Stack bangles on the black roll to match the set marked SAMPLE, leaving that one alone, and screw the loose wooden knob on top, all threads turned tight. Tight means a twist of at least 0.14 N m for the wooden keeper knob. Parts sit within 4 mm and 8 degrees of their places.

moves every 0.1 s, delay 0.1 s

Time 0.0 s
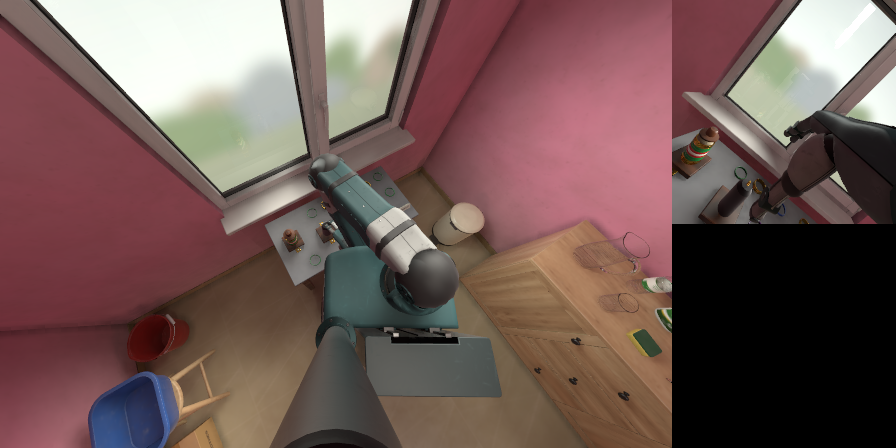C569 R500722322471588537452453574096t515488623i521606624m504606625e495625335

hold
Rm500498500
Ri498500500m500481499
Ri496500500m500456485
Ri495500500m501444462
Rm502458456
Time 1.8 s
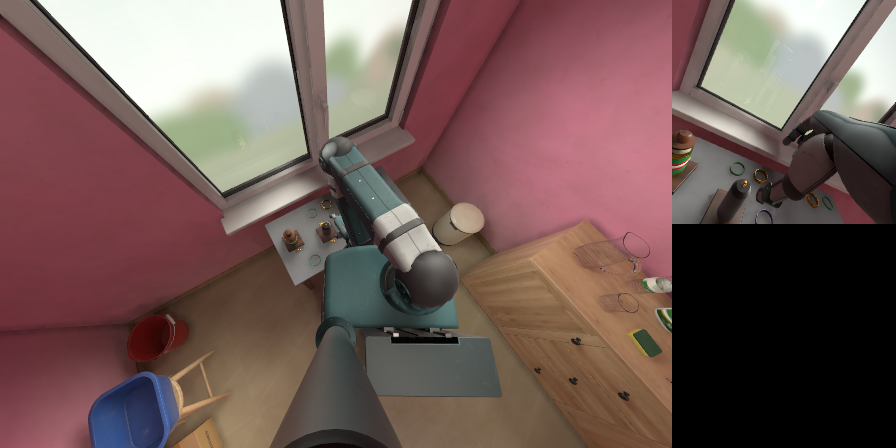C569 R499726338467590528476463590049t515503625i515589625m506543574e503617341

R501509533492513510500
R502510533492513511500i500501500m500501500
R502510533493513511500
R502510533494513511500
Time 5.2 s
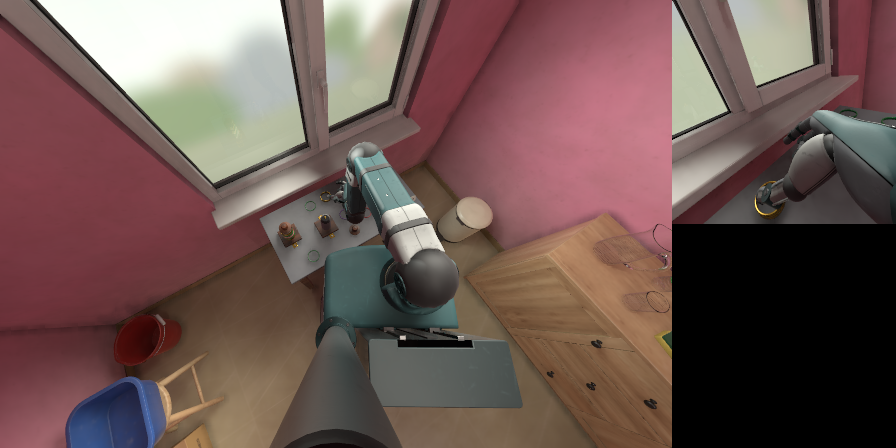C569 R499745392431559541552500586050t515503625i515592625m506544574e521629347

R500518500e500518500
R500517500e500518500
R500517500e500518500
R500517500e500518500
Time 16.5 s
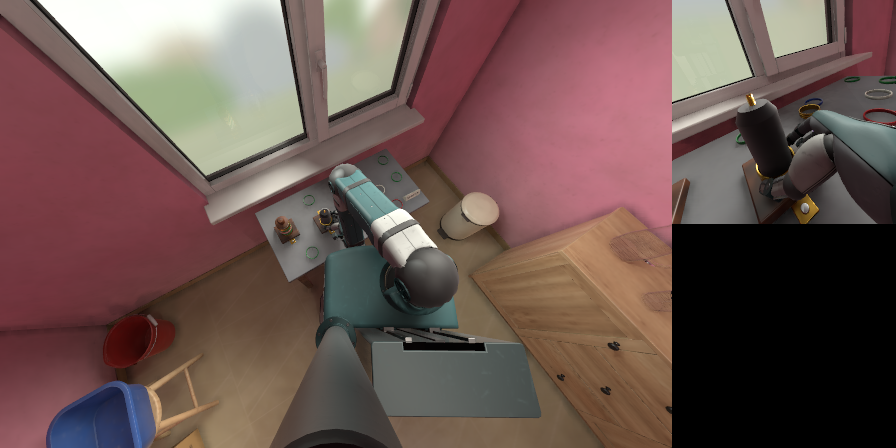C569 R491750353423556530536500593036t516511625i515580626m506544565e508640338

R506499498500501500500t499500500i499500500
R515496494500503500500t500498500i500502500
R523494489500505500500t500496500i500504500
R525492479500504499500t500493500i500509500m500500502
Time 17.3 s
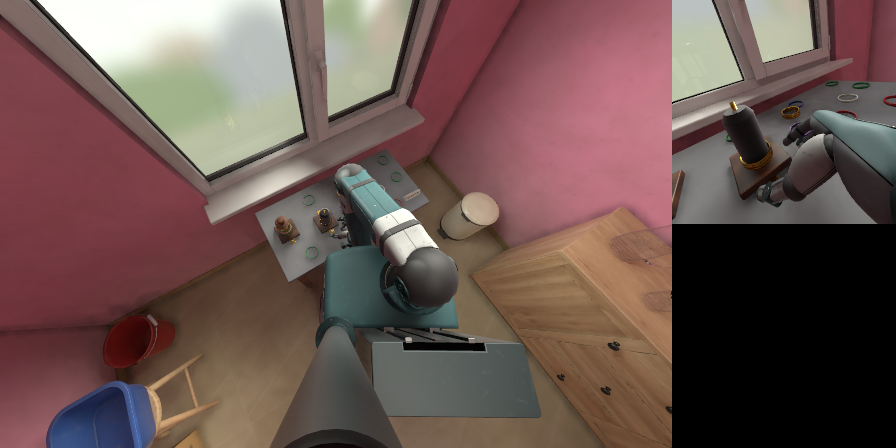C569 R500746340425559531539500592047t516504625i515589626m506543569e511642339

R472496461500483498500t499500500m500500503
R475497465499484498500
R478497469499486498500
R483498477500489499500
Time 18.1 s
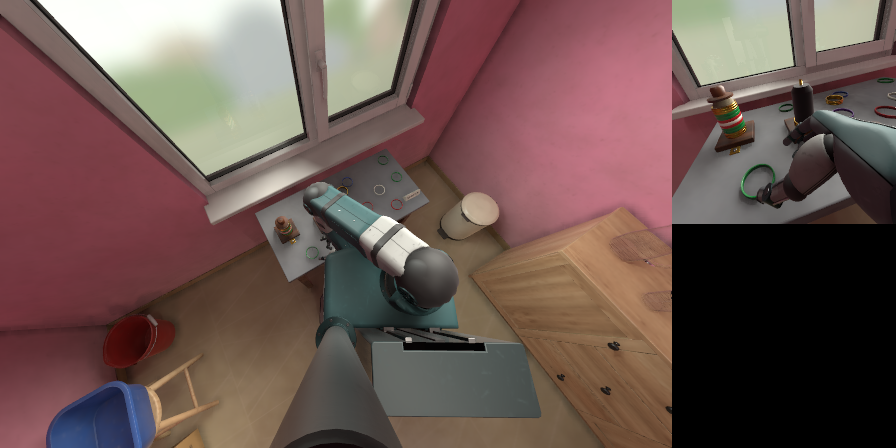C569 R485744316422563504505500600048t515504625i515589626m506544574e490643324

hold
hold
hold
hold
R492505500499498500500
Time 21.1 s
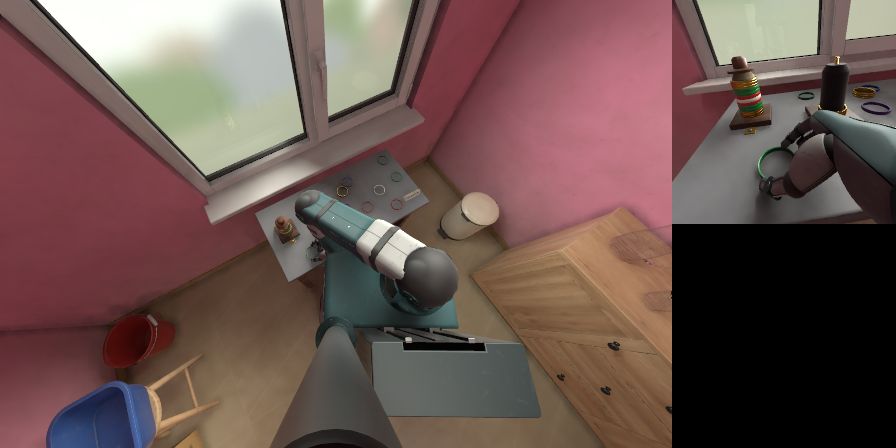C569 R475754315428569494491500600034t518514625i516581626m506544569e484643319

Rt498498500i499499500m500500497
hold
R501500499t498500500m500500502
R501493499m500500504
R501483501
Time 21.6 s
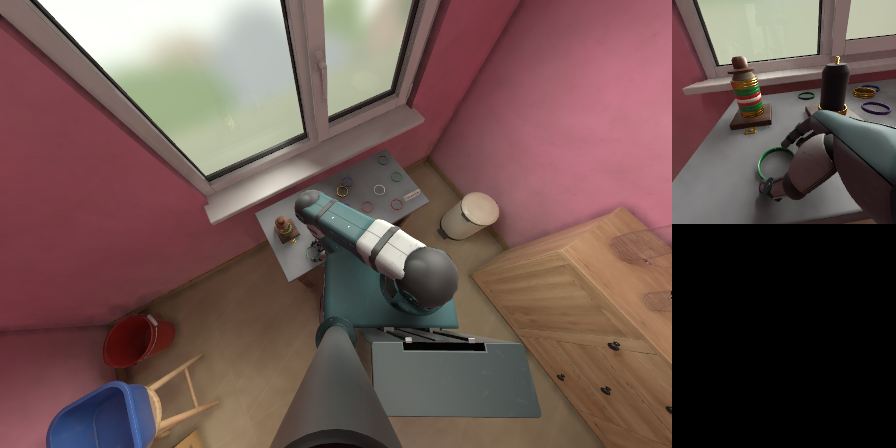C569 R475753315428569494491500600036t516512624i515582626m506544568e484643319

R501470505500501500500t500502500i500498500
R503461509500503500500m500500501
R506457516500506500500
R509457522500508501500m500500501
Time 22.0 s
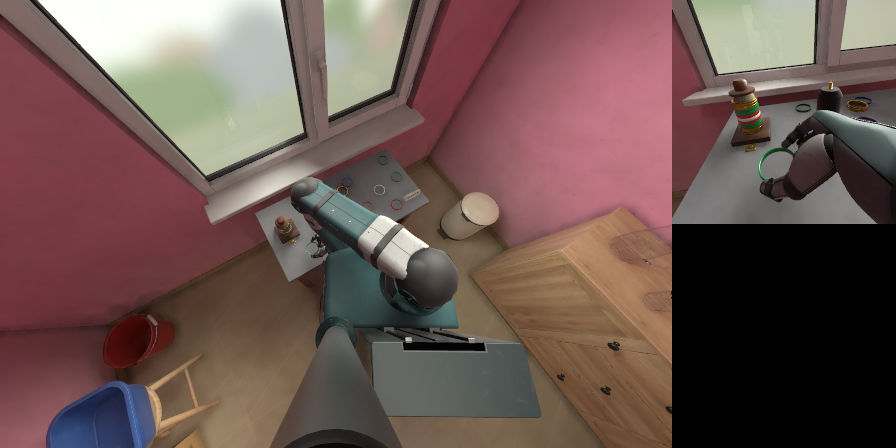C569 R476742317428569495494500600036t516512624i515582626m506544570e483633322

R511459527500509501500
R512462530500510500500
R513466533500510500500
R515472536501511500500
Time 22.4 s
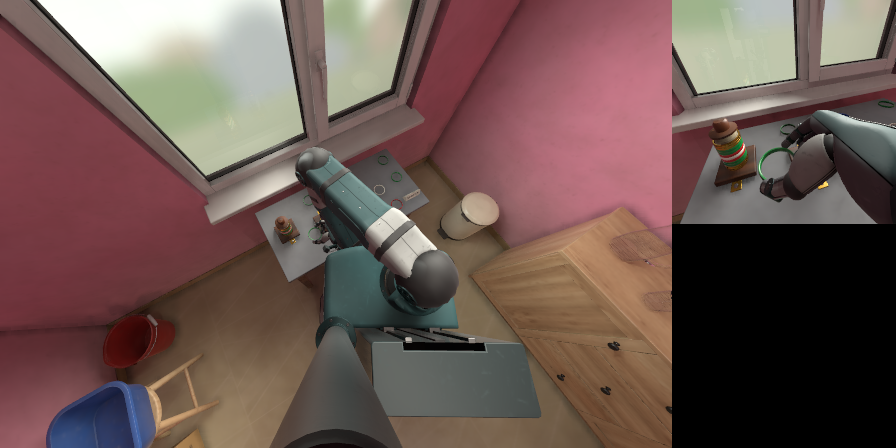C569 R481723329428569506508500600036t516512624i515582626m506544571e489615331

R516481539501511500500
R516490540500511500500
R515502538500510500500
R514512531500508500500
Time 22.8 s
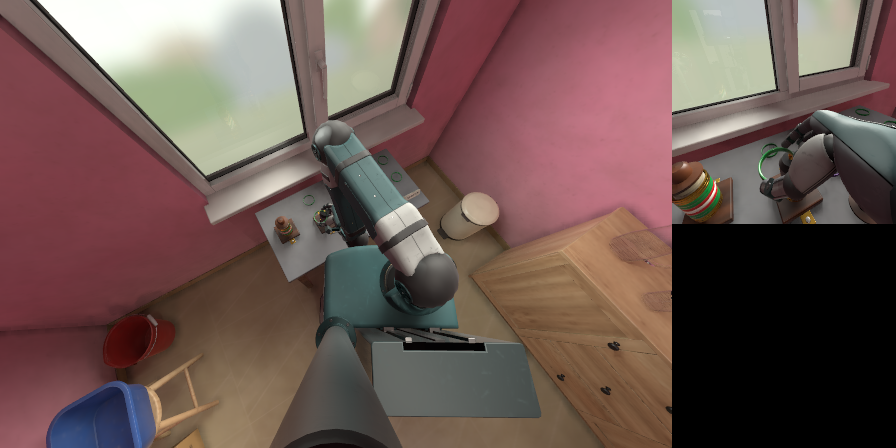C569 R486717343430569516522500598036t516512624i515582626m506544571e500602339

R509517519500505500500
R505516508
R502512501
R501507500
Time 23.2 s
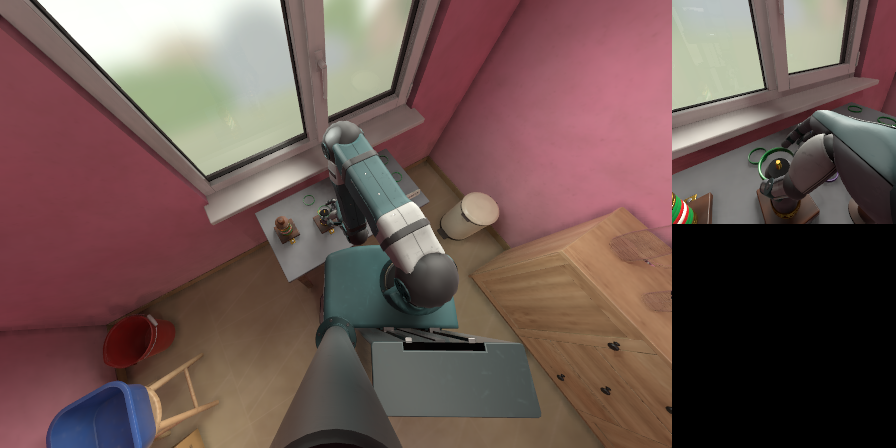C569 R490723352431569521529500596036t516512624i515582626m506544571e505606342

R501503500
hold
hold
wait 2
R500507501
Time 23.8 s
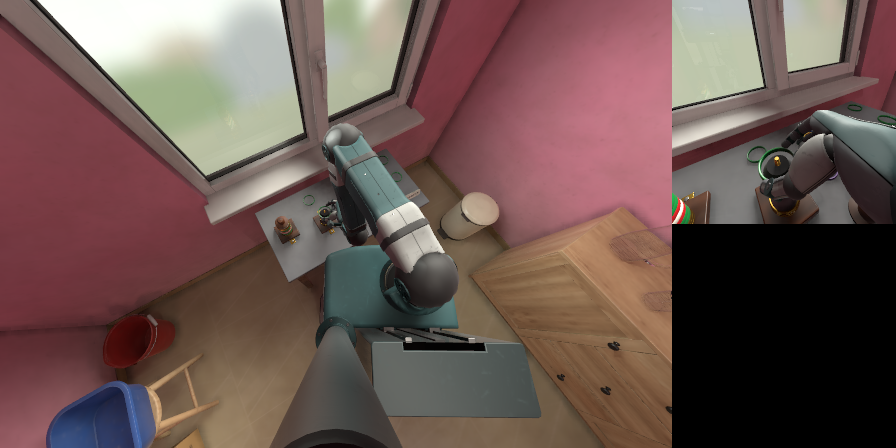C569 R490724352431569521529500596036t516512624i515582626m506544571e505608342

R500514501
R500522501
R500526500
R500529500m500500501
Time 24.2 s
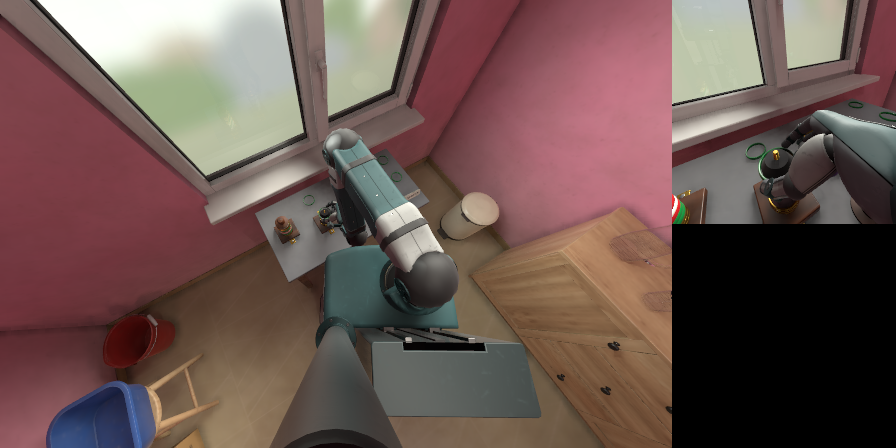C569 R490728353431569521529500596036t516512624i515582626m506544571e505614342

R501530500
R501527500i500499500
R501523500
R501513500
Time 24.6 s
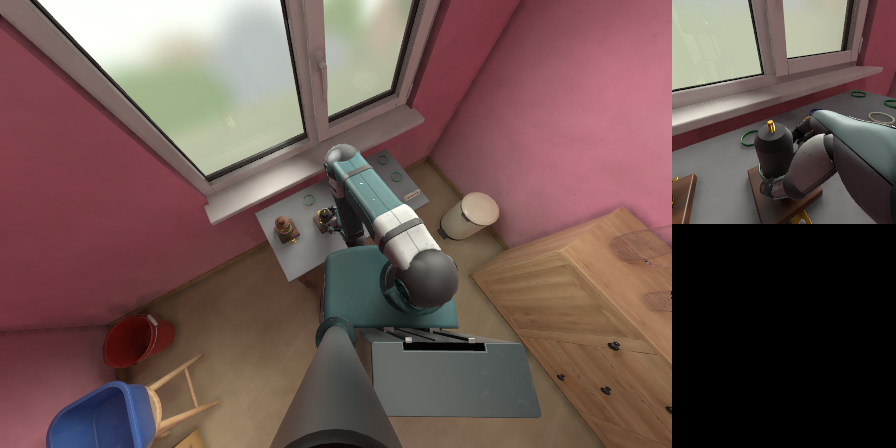C569 R490742353431569521529500596036t516512624i515582626m506544572e506625341

R501504500
hold
Rt500501500
hold
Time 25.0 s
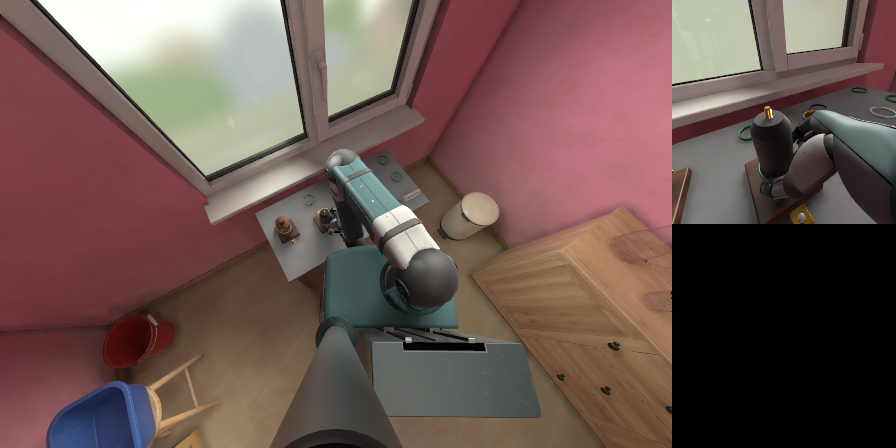C569 R490745352431569521529500596036t516512624i515582626m506544572e506629341

R503499500500501500500i500499500
R508498498500502500500t500499500i500501500
R518496494500504500500t500497500i500504500
R528494492500506500500t500494500i500506500
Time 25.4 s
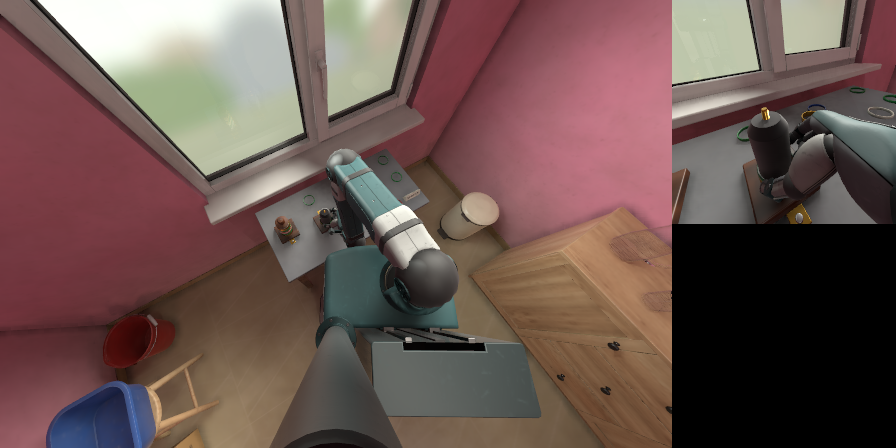C569 R492745352431569522530500595037t516512624i515582626m506544572e507628341

R537493495501510501500t500493500i500506500m500500501
R544493501501513501500m500500502
R547496512501516501500
R546499522501517502500
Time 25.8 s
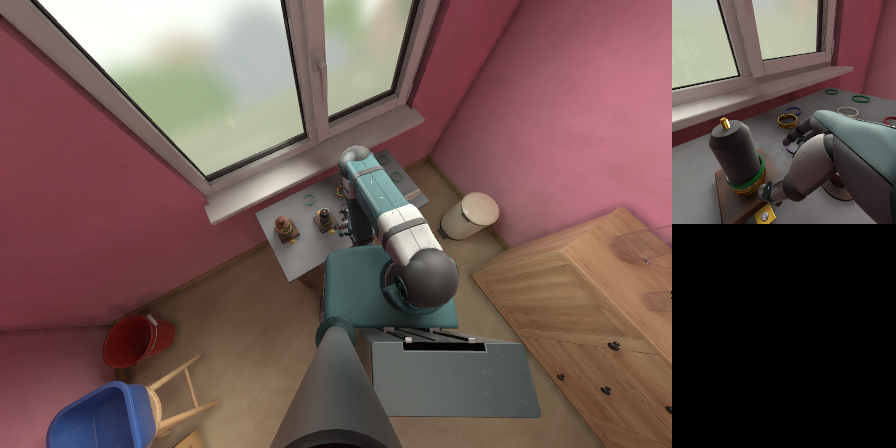C569 R506742351434569531543500590046t516505625i515588626m506544573e518630345

R545501528501517502500
R545500530501516501500
R545500531502515501500
R546501531502515501500
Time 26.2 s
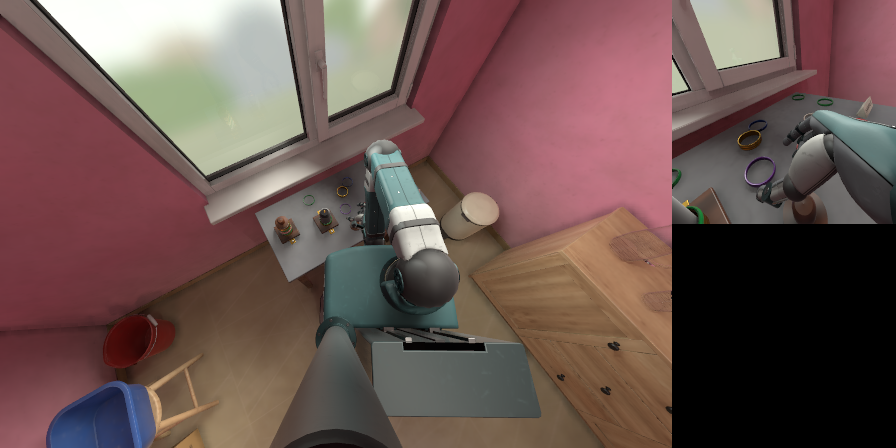C569 R525742362442566547563500578047t516504625i515589626m506544574e535629349

R546501531502514501500
R546501531502513501500
R545501531502512501500
R546500531501512501500
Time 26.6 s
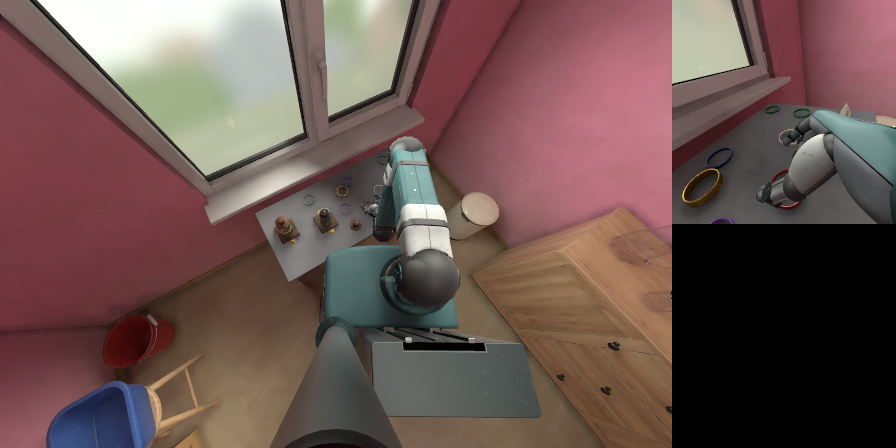C569 R543742375451563560577500564047t516504625i515589626m506544574e551627350

R546500531501511501500
R546500531502510501500
R546501530502510501500
R546501530502509501500
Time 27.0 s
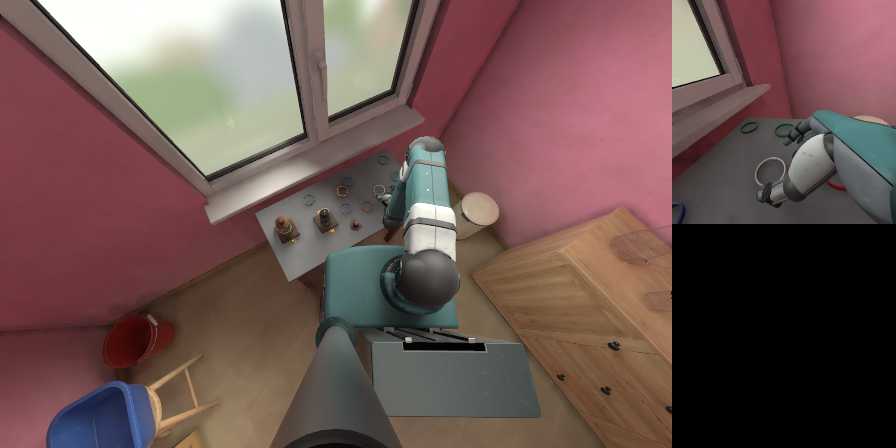C569 R560743387458561567585500553047t516504625i515589626m506544574e562626348

R543500529502508500500
R539500526502507500500
R531500519501505500500
R522500513501504500500
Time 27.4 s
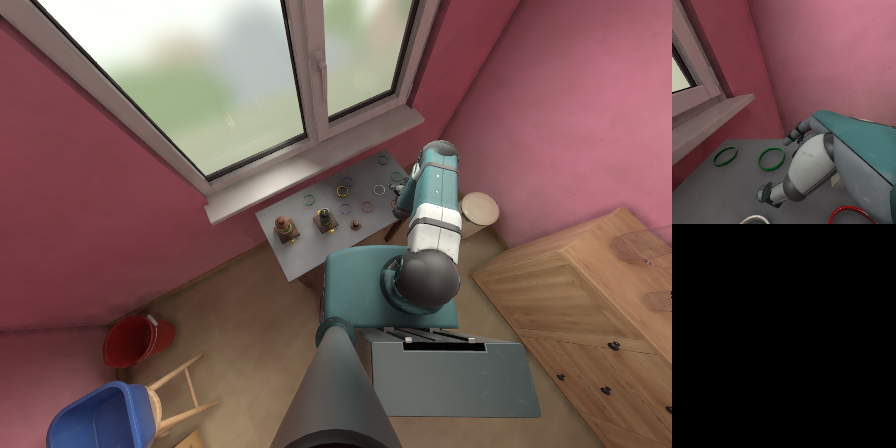C569 R578743400466558574591500542047t516504625i515589626m506544574e570627346

R513500507
R508500503
R505500501
R502500500
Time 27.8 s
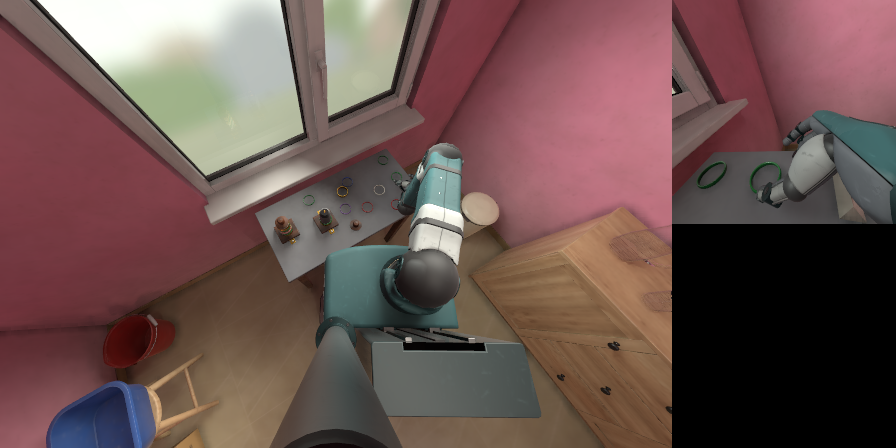C569 R586743406469557576593499538047t516504625i515589626m506544574e573628345

hold
hold
hold
R497505507
R494511515500498501500
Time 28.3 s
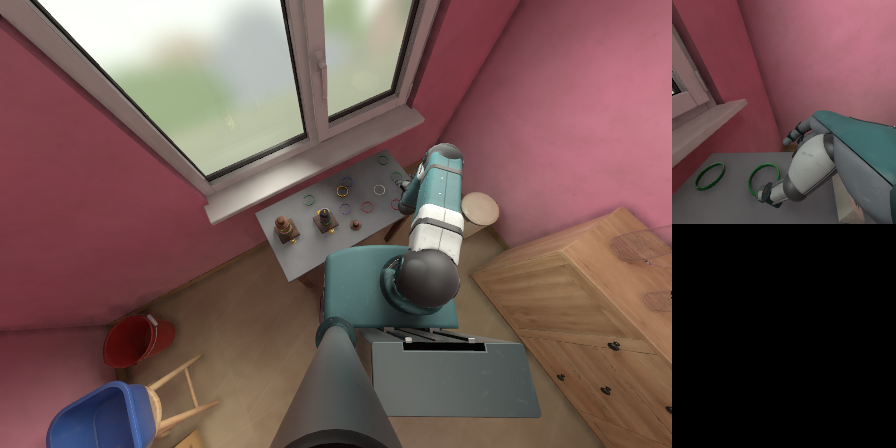C569 R587743406469557576593499538047t516504625i515589626m506544574e573628345

R492517519500497500500
R492519518500497500500
R494519512
R498517506
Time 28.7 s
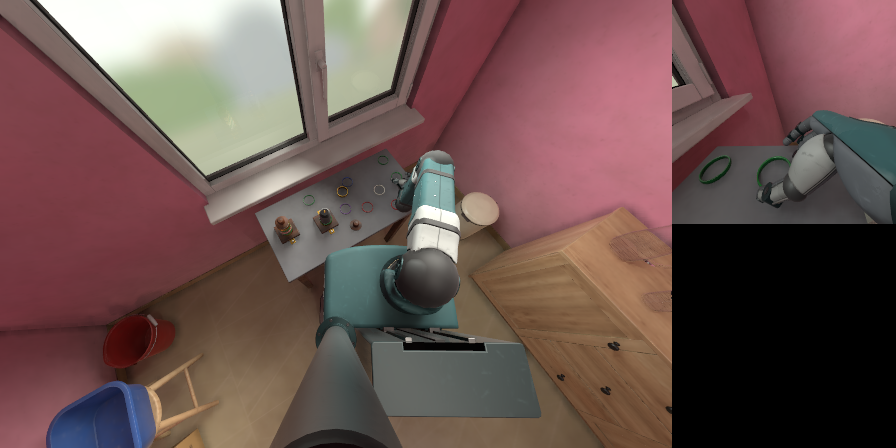C569 R583749413467557575591500541047t516504625i515589626m506544574e570635344

R500510502
hold
R501500499
hold
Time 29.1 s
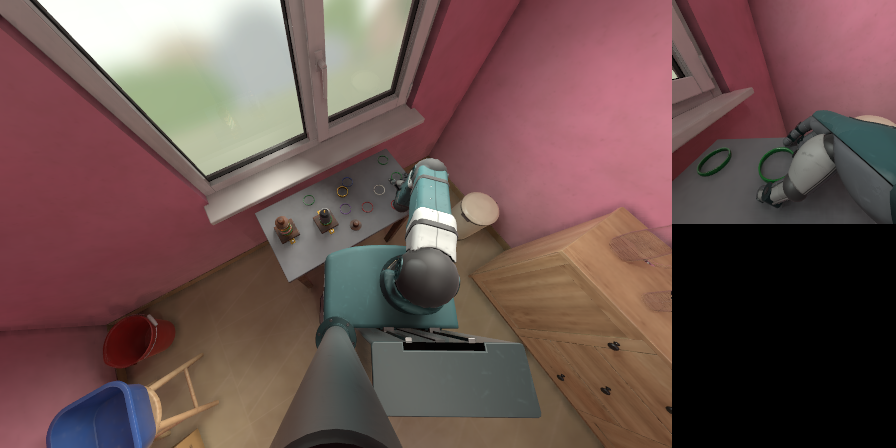C569 R583754414466557575591500541047t516504625i515589626m506544574e569641343

hold
R500500500
Rt499505500i500496500
hold
Ri500496500
hold
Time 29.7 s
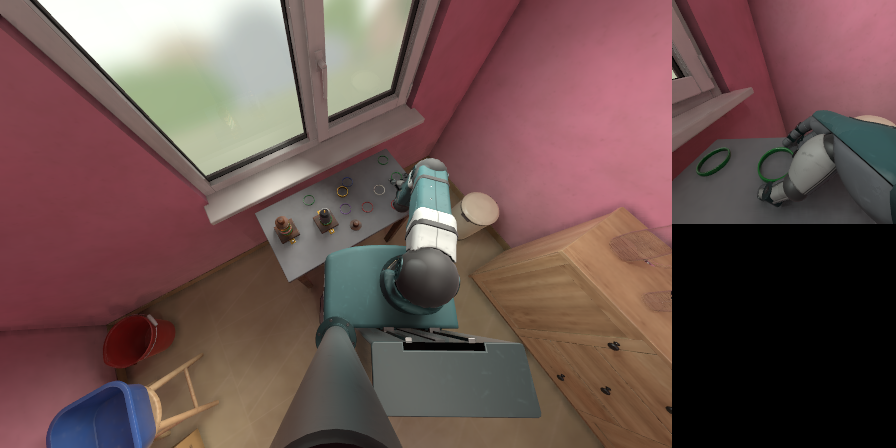C569 R583754414466557575591500541043t516507625i515586626m506544574e569641343

Rt500510500i501490500m500500498
Rt500517499i501483499m500500497
Rt500518498i501483498m500500497
Rt500510499i501490499m500500497
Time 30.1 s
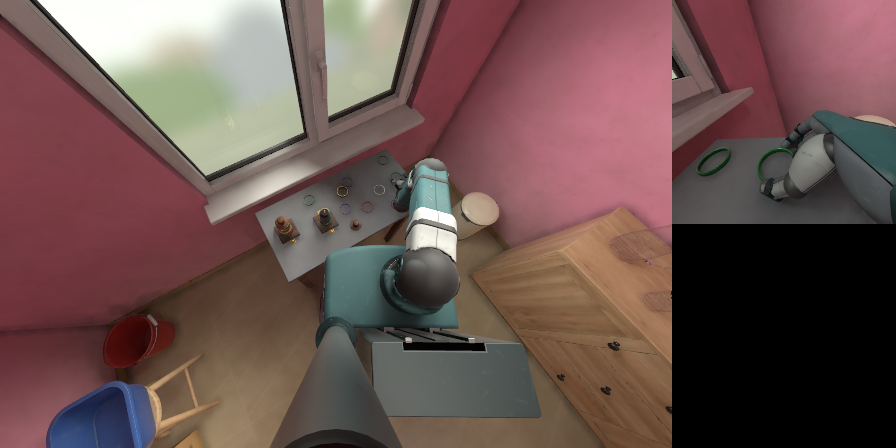C569 R583754414466557575591500541035t516512625i515580626m506544572e569641343

Rt499501500i500499500m500500497
Rt499499500i500501500m500500497
Rm500500499
Rm500500502
Rm500500503
Rt500504500i500495500
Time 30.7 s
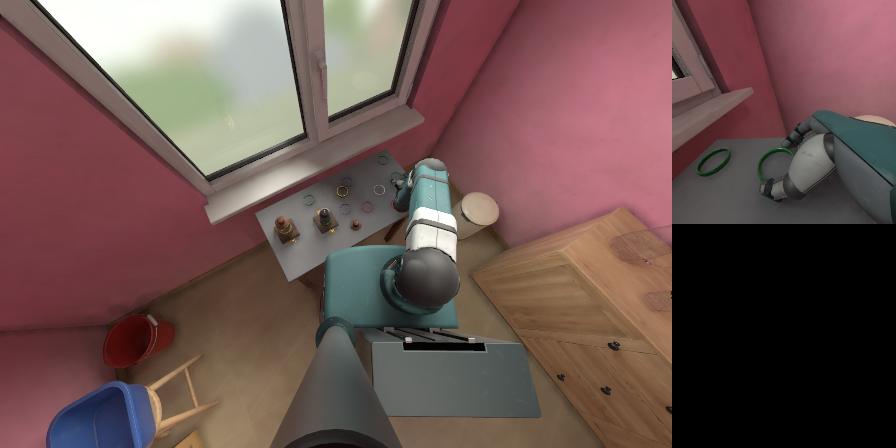C569 R583754414466557575591500541037t516511625i515582626m506544569e569641343

Rt500508499i500491499m500500499
Rt500509499m500500497
Rt500508499
Rt500506500i501495500m500500497
Rt499504500i500497500
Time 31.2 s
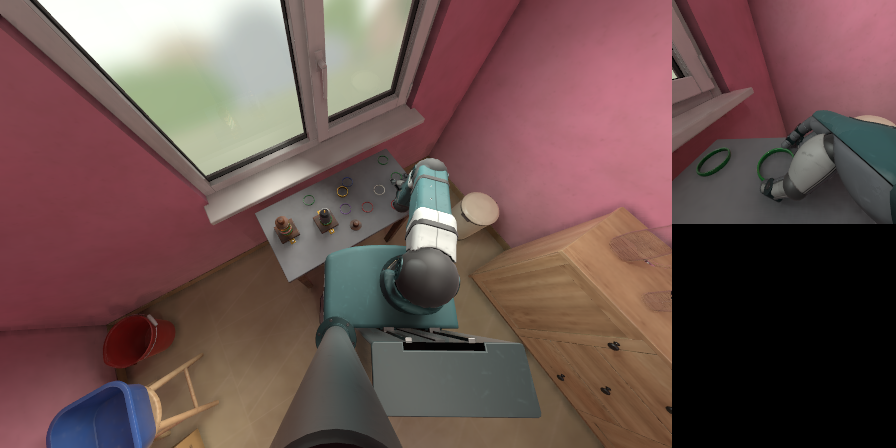C569 R583754414466557575591500541035t516512624i515580625m506544568e569641343

Rt499503500i500498500m500500499
R500495500m500500502
R500486500t499503500
R495474497500499500500t500502500m500500503
R486466491500498500500
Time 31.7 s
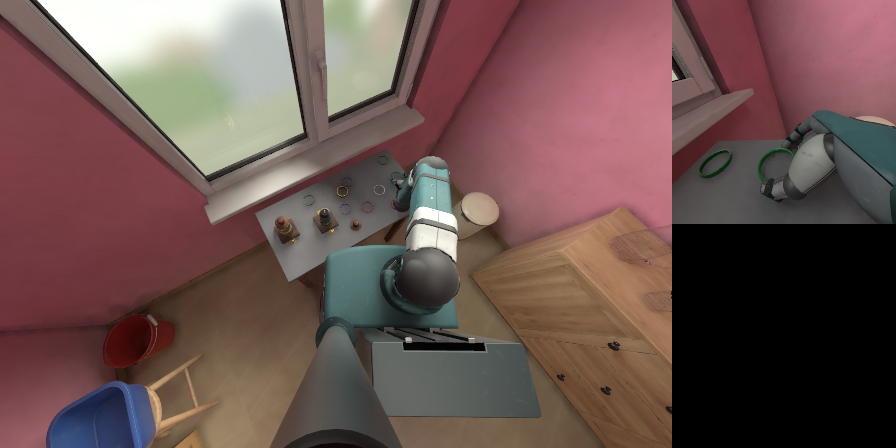C569 R583753414466557575591500541036t515512624i515581625m506544568e569638343

R475465484500496500500m500500502
R465471478500494500500i501498500
R458476474500493500500
R456479472500492500500i500498500
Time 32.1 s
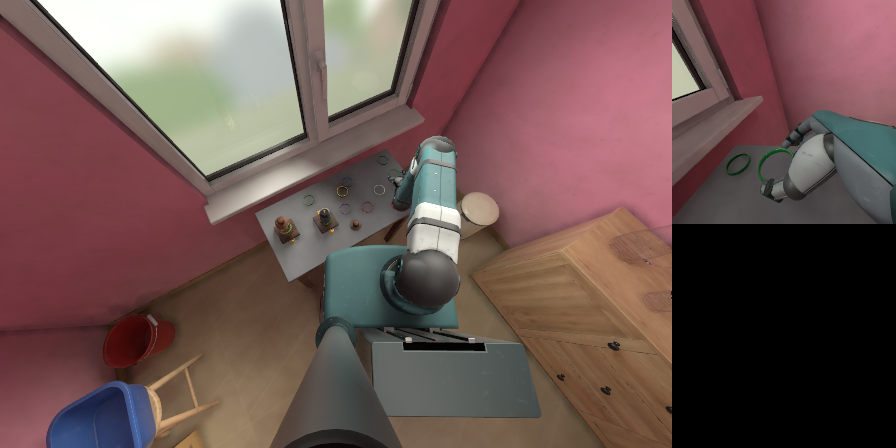C569 R574738408463558573589500546036t515511624i515581625m506544571e567623348

R455479472500492500500
R455479473500492501500
R455479473501491501500
R454480472501490500500
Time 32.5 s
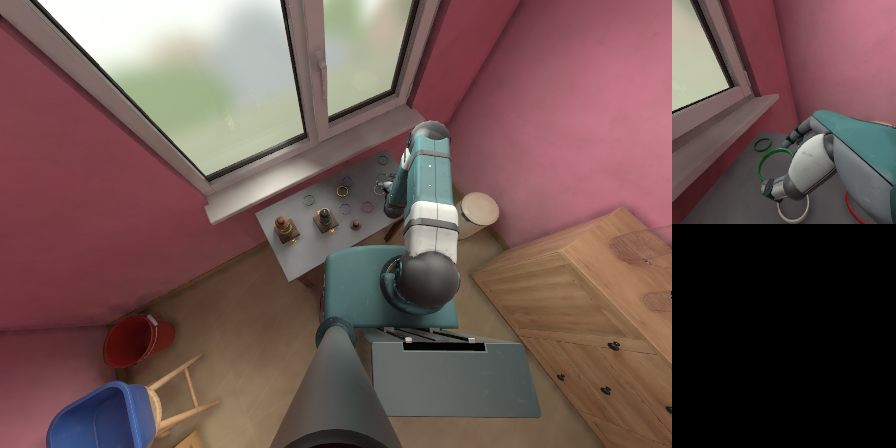C569 R559730397456558569584500554036t515511624i515581626m506544571e558613350

R454483472500490500500
R455485472500490501500
R455488472500489501500
R455490473501488500500
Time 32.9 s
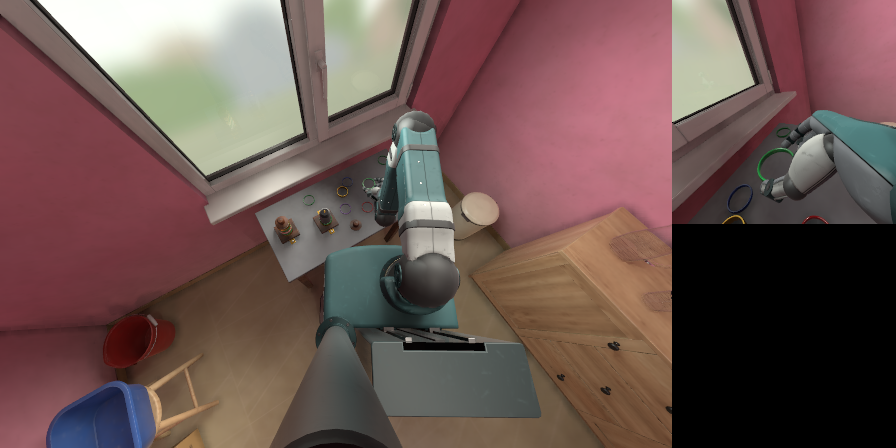C569 R541722385448558562577500564036t515511624i515581625m506544571e547608351

R456493473501488500500
R457495472500488501500
R457497473500488501500
R458499474500487500500
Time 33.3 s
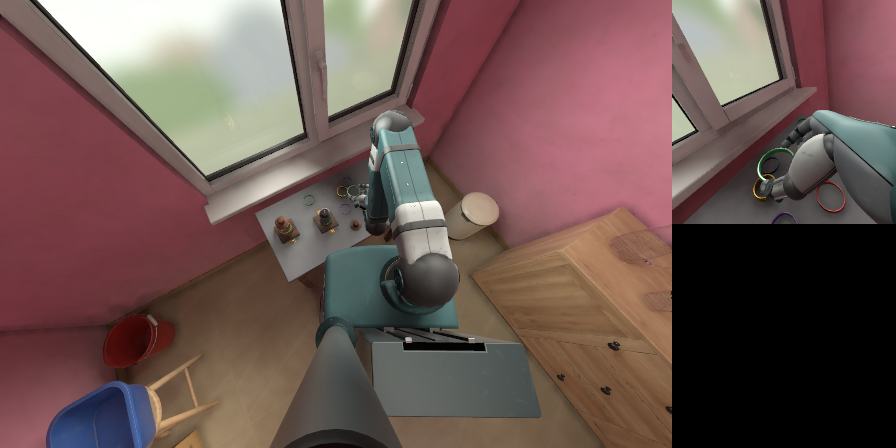C569 R523718373438558554565499576036t515511624i515581625m506544571e533607351

R458500474500487500500
R458501473500487501500
R460502474500487501500
R462504475500487500500
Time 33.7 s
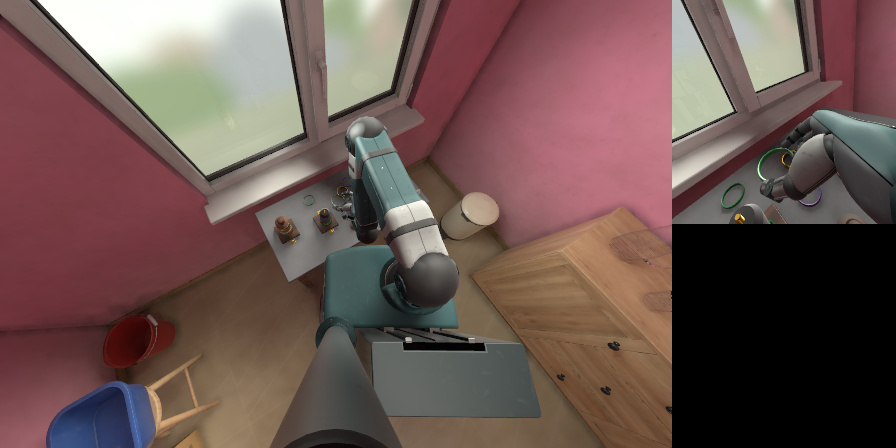C569 R503718361429558540548500587036t515511624i515581625m506544571e517609347

R470509481500490500500
R483514490500494500500
R494515496
R498511499
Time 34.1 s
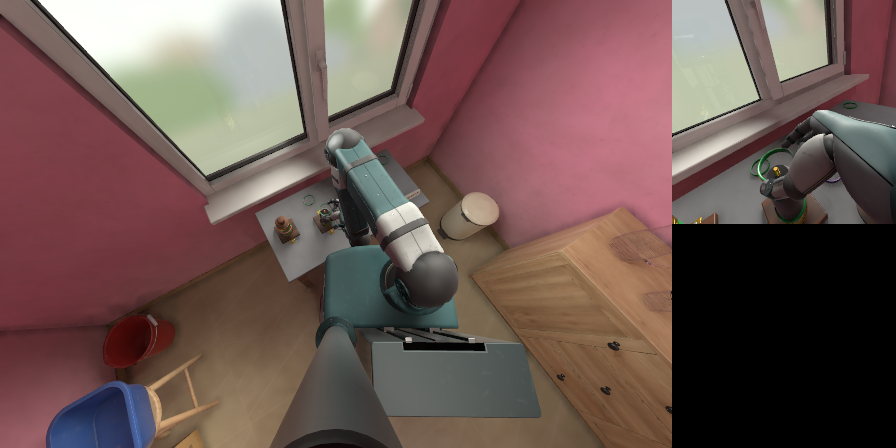C569 R491722353424558530536500593036t515511624i515581625m506544571e507613343

hold
R500502500
hold
hold
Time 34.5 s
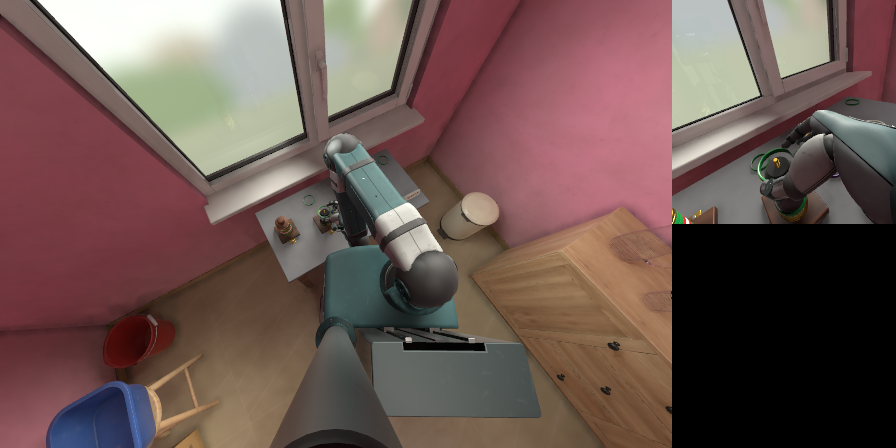C569 R491724352424558529535500594036t515511624i515581625m506544571e506616342

hold
hold
R500506500t501502500
R501512500m500500501
R501519500
